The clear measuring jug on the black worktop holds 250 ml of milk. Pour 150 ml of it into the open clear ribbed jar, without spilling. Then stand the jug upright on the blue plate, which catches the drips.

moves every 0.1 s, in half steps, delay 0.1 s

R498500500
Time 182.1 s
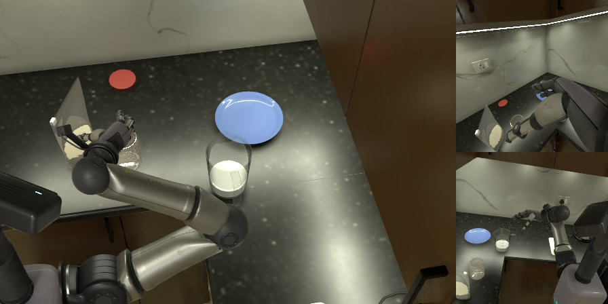C553 R436761463450555567580498561081t513490603i518589604m503590605r489590602e501780415

R498494500
R498482500e500484500
R496462500e500464500
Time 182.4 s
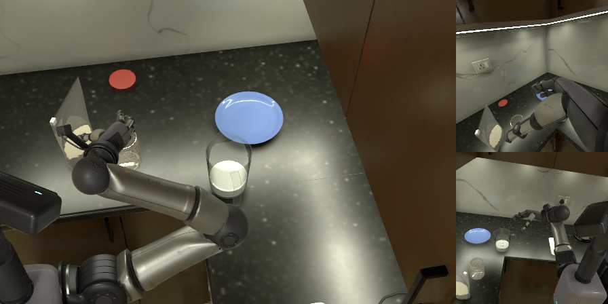C553 R436761463450555567580498561081t513490603i518589604m503590605r489590602e501780415

R496444498e500448500
R496434498e498440500
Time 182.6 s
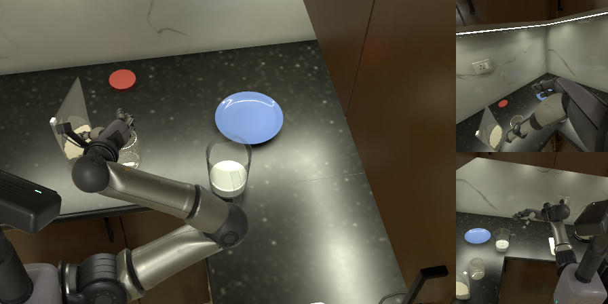C553 R436760463450555567580498561081t513490603i518589604m503590605r489590602e500778416

R498434500e498440500
R498438500e500442500
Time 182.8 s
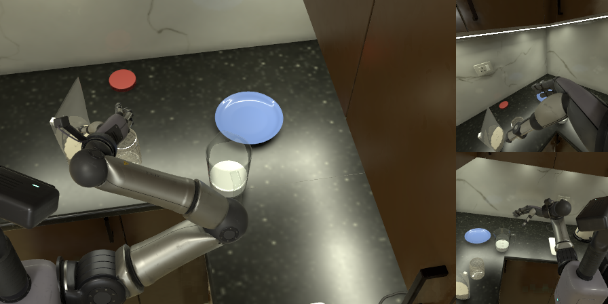C553 R436754463450555567580498561081t513490603i518589604m503590605r489590602e500774416

R498442500e500442500
R496442500e502442500
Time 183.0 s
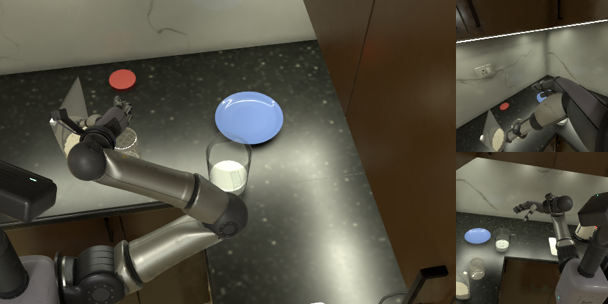C553 R436749463450555567580498561081t513490603i518589604m503590605r489590602e500769416

R496450500e504446500
R496464500e506462497
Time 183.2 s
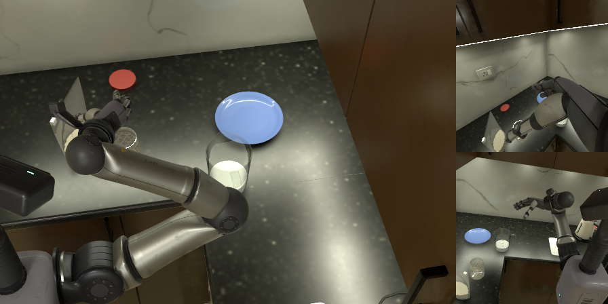C553 R436744463450555567580498561081t513490603i518589604m503590605r489590602e500764416

hold
hold
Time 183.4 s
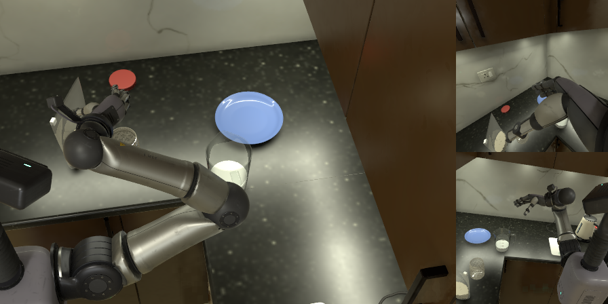C553 R436741463450555567580498561081t513490603i518589604m503590605r489590602e500760416

hold
hold
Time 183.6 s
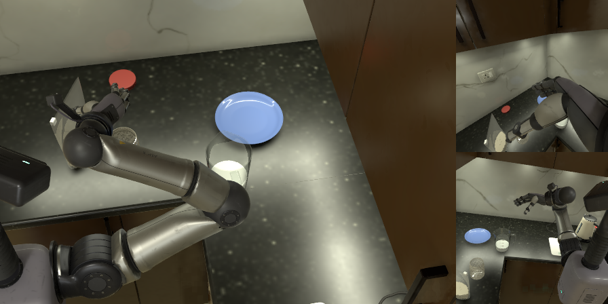C553 R436740463450555567579498561081t513490603i518589604m503590605r489590602e501759415

hold
Rt501500500i500501500
Rt517510502i501506498m500503500r500501500
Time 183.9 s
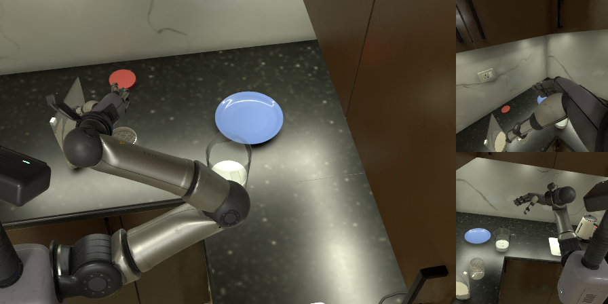C553 R436740463450555567579498561081t513490603i518589604m503590605r489590602e501759415

Rt542535496i502514493m500511497r499507497
Rt550561481i504526483m500527491r498514494
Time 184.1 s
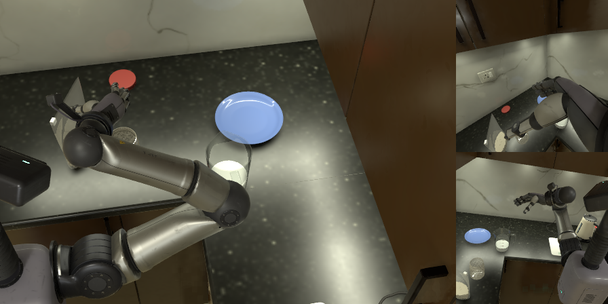C553 R436740463450555567579498561081t521493605i518592603m503591605r489591602e501759415

Rt531576465i504524482m500533484r497525485
Rt498569462m500527484r497520488
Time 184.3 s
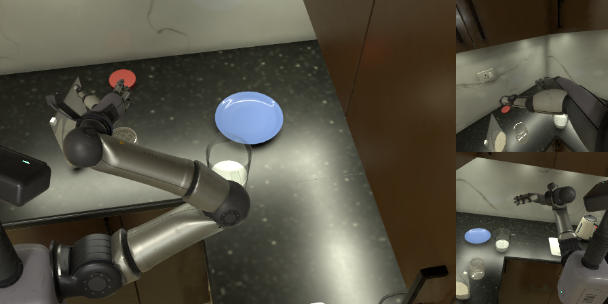C553 R436740463450555567579498561066t560529596i520607594m503608601r488599598e501759415

Rt483545474m500511491r498517487
Rt485520488i500501498m501504496
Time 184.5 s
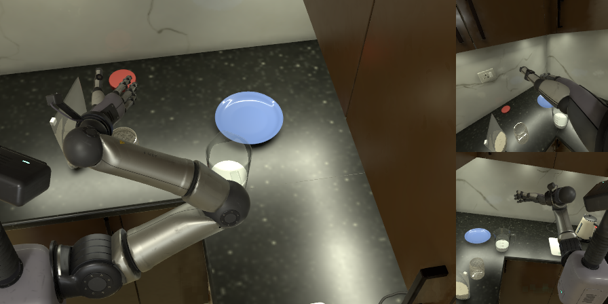C553 R436740463450555567579498561035t561574570i522617585m503626590r486615589e501759415

Rt492506498i499492506m501497502r499504496
Rt499500501i498474511m501482510r500491506
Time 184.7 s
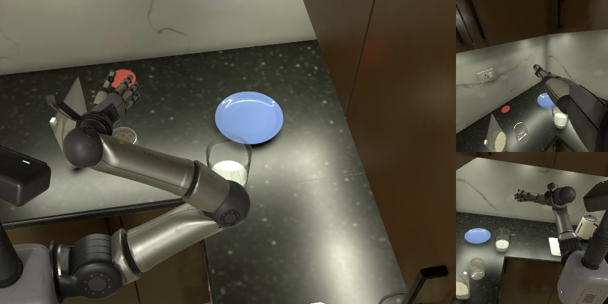C553 R436740463450555567579498561025t551585564i522617585m504626589r486620584e501759415

Rt502497502i498459506m500460511r502470513
Rt505496503i498460498m500453503r503454507
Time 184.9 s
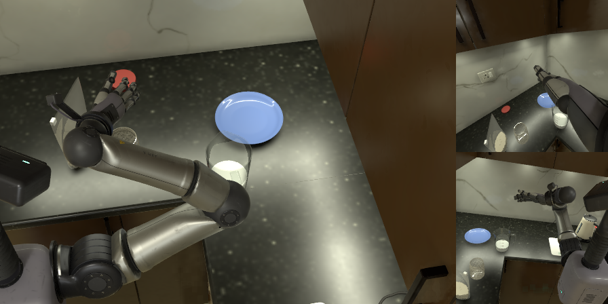C553 R436740463450555567579498561012t550585565i521602594m504616595r486615588e501759415

Rt503497501i499476494m500465497r503460500
Rt503497501r501473493
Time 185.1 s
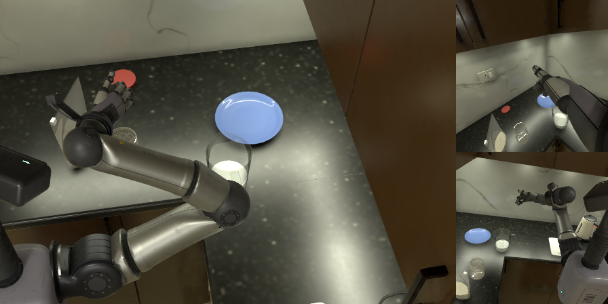C553 R436740463450555567579498561000t553582566i520574591m504583598r488583596e501759415

Rt501499501i500496498m500493497
Rm500496497r500495497
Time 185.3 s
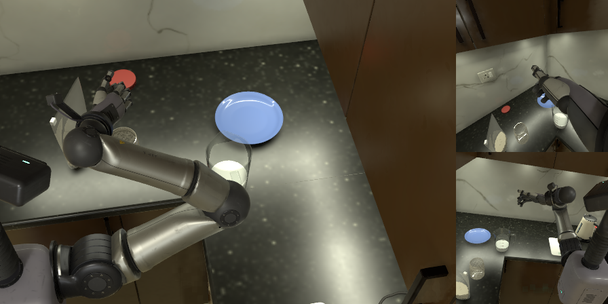C553 R436740463450555567579498561000t553581566i520570589m504575596r489571592e501759415

hold
R496502502500498498500m500499499
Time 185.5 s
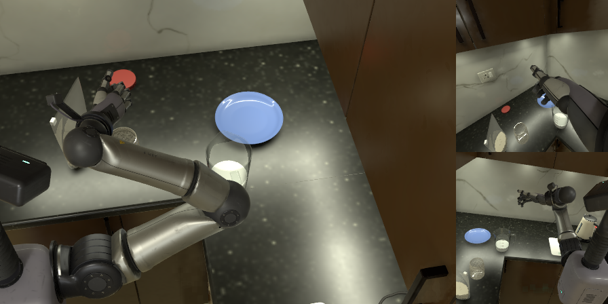C553 R436740463450555567579498561000t554580567i520568588m504571594r489566589e501759415

R491508507498492498500
R482518516494484497500t500499500
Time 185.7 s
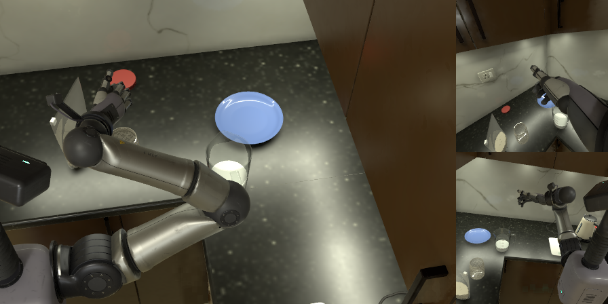C553 R436740463450555567579498561000t554581567i520567588m504571593r489566589e501759415

R473530525489476495500
R462542535487466493500
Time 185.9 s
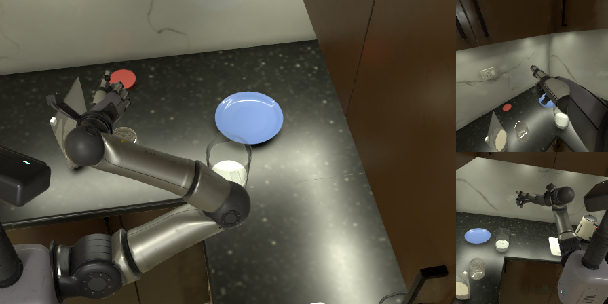C553 R435742465448557563576499565000t554581567i520567588m504571593r489566589e501760415

R454552540485458494500
R447562543485448496500
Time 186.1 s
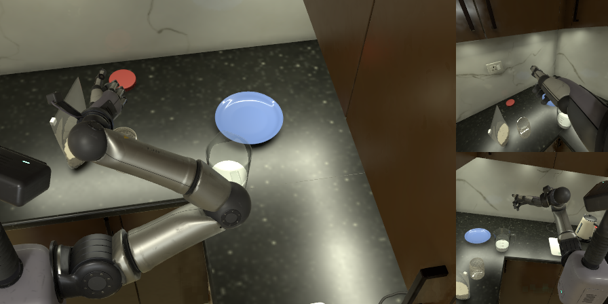C553 R432745467443560556570500571000t554580567i520567588m504571593r489566589e501761416

R441572543486440500500t500501500
R439578542488436503500
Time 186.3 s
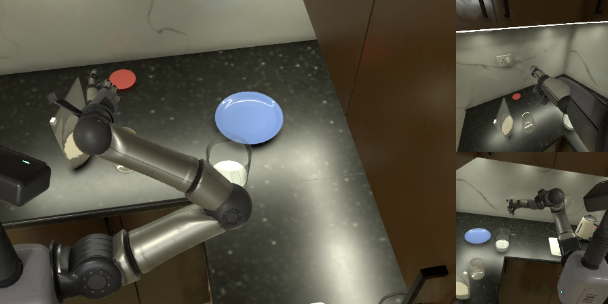C553 R429749469439563548563501578000t554580567i520567588m504571593r489566589e502764417

R438582540491432509500
R440584537498432514500
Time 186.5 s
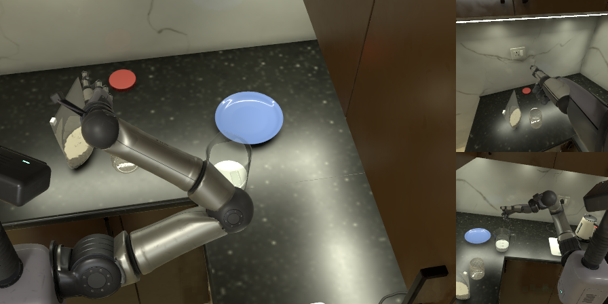C553 R423756473430564531545506589000t555580568i520567588m504571593r489566589e503767417

R446582535505434522500
R455580532512440529500t501499500
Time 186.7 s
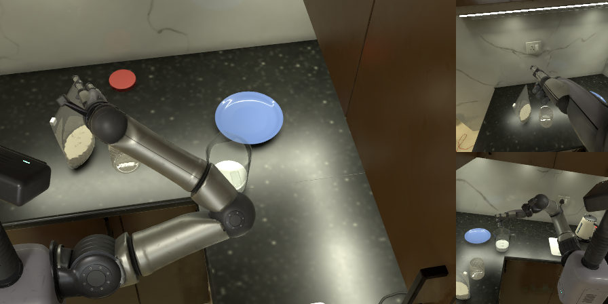C553 R418763476423562516527508596000t554581567i520567588m504571593r489566589e504772417

R468576532518450536500
R484574534525462541500t500500499
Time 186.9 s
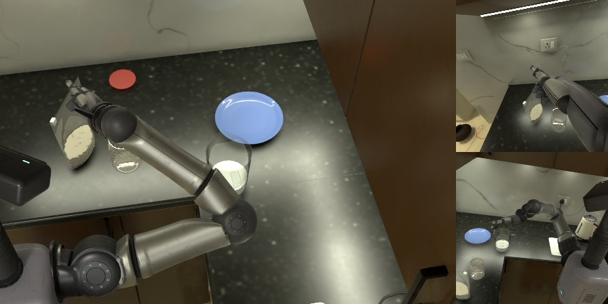C553 R414769478417555504510507599000t554580567i520567588m504571593r489566589e505776416

R505572538532478545500
R527572541538494544500t499500500
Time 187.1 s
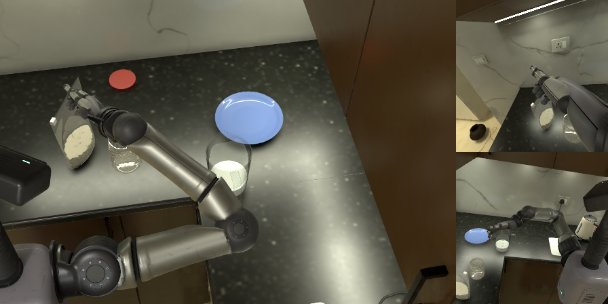C553 R413775480411546498498501600000t554580567i520567588m504571593r489566589e506781414

R550572544541512541500e512540436
R572576544545530535500e512518430
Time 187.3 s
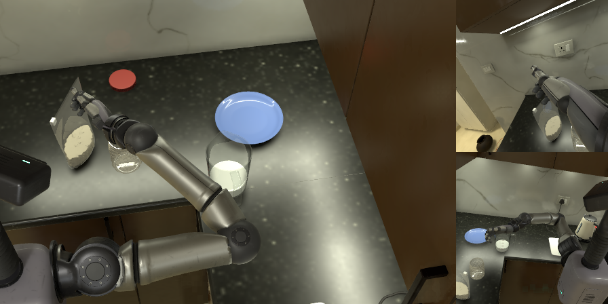C553 R414779483407537499496493600000t554581567i520567588m504571593r489566589e507786410

R594582541543546525500
R615590534540560513500
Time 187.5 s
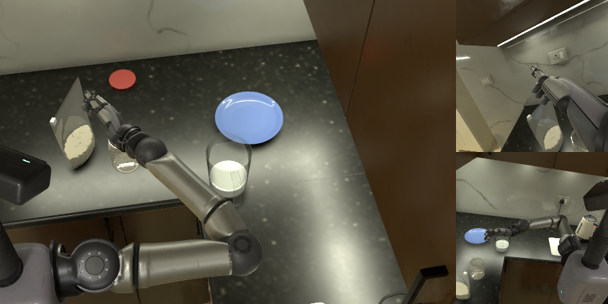C553 R420786488403524511506479598000t554580567i520567588m504571593r489566589e508788405

R632594526536570502500
R645598513531578492500e500488436
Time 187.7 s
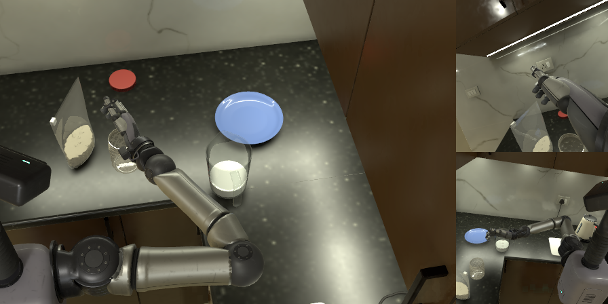C553 R429792491406518528522469592000t554580567i520567588m504571593r489566589e508789399

R653598498526582481500e499480438
R655594481519582472500e499474442
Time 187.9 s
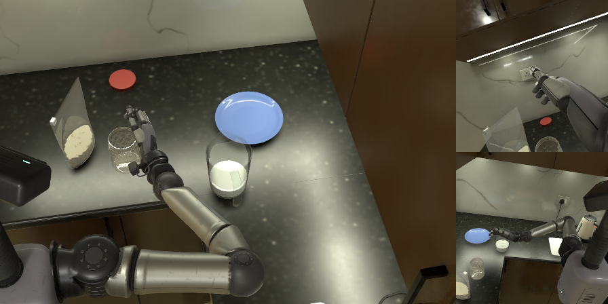C553 R441800493414516549540461583000t554580567i520567588m504571593r489566589e508788394

R651586468512580464500e494472448
R644578454505576461500e492470455
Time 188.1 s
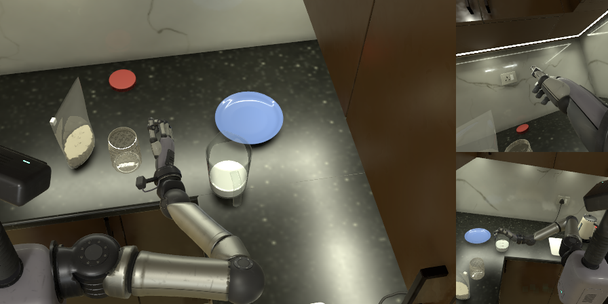C553 R451806492425518563551455573000t554580567i520567588m504571593r489566589e508786389

R633566448501570462500e493470461
R618556443497562462500e492470469
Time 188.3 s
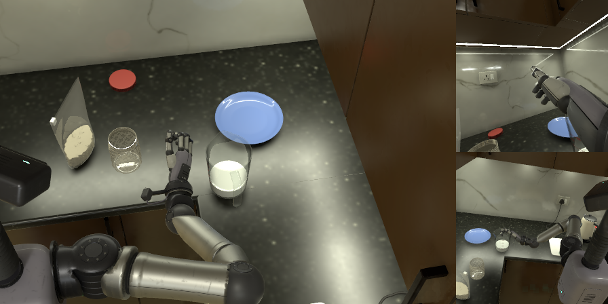C553 R466814489446524581562446557000t554580567i520567588m504571593r489566589e508784385

R600542446496554464500e493472477
R583532450496544468500e494478481
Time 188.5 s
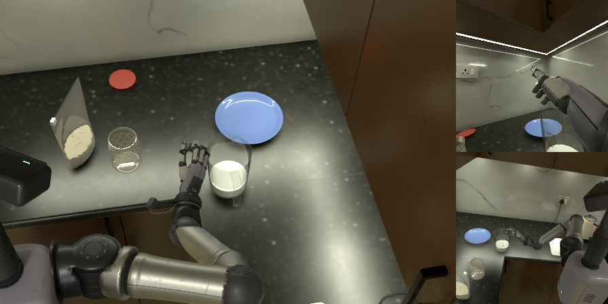C553 R476818484464529588565440547000t554580567i520567588m504571593r489566589e507781382

R561522458495534474500e494482487
R543514471496524482500
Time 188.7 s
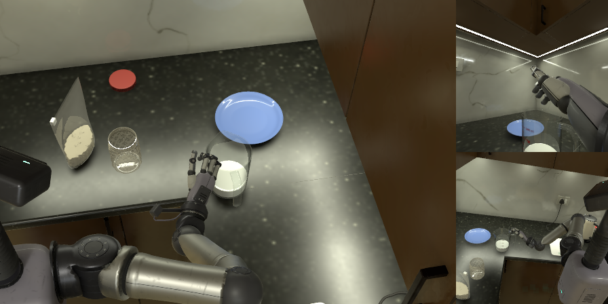C553 R483821480477533592565435540000t554580567i520567588m504571593r489566589e507779380

R522508483
R509504493
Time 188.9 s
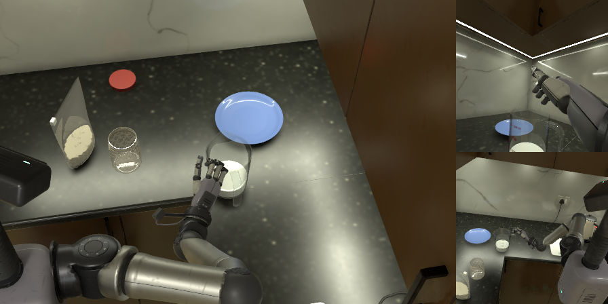C553 R487822478485535592564432536000t554580567i520567588m504571593r489566589e506778379

R502500498500502498500
hold
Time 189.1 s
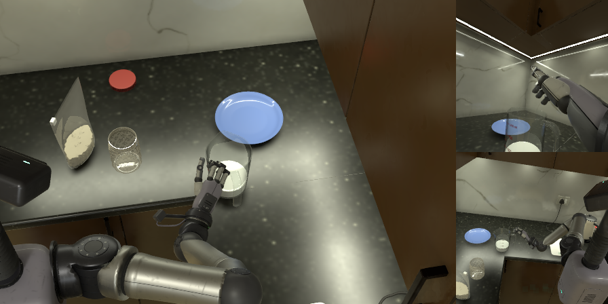C553 R488823477486536592564432536000t554580567i520567588m504571593r489566589e506778379

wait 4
R494498503
hold
hold
